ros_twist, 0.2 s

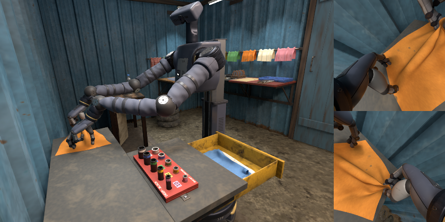R 738 -104 843, 2 0 -100, 95 31 2, 0, tips 16 29 123, 24 44 123, 5 42 123, -10 42 56, -22 41 51. L 706 84 825, 1 0 -100, -100 5 -1, 66, tips 15 -6 124, 24 -87 126, 6 -88 125, -10 -40 66, -21 -39 60. Base. Camera 600 961 1207, -34 -89 -29, -93 37 -5

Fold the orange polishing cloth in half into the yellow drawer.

right_twist: {linear: {x: 0.000, y: 0.000, z: 0.000}, angular: {x: 0.00, y: 0.00, z: 0.00}}
right_gripper: {position: 0.000}
right_thumb: {thumb_x: 0.000, thumb_y: 0.000, thumb_z: 0.000}
right_index: {index_x: 0.000, index_y: 0.000, index_z: 0.000}
right_middle: {middle_x: 0.000, middle_y: 0.000, middle_z: 0.000}
right_ring: {ring_x: 0.000, ring_y: 0.000, ring_z: 0.000}
right_little: {little_x: 0.000, little_y: 0.000, little_z: 0.000}
left_twist: {linear: {x: 0.033, y: -0.009, z: -0.015}, angular: {x: 0.00, y: 0.03, z: 0.00}}
left_gripper: {position: 0.068}
left_thumb: {thumb_x: 0.000, thumb_y: 0.000, thumb_z: 0.000}
left_index: {index_x: 0.000, index_y: 0.000, index_z: 0.000}
left_middle: {middle_x: 0.000, middle_y: 0.000, middle_z: 0.000}
left_ring: {ring_x: 0.000, ring_y: 0.000, ring_z: 0.000}
left_little: {little_x: 0.000, little_y: 0.000, little_z: 0.000}
cmd_vel: {linear: {x: 0.000, y: 0.000}, angular: {z: 0.00}}
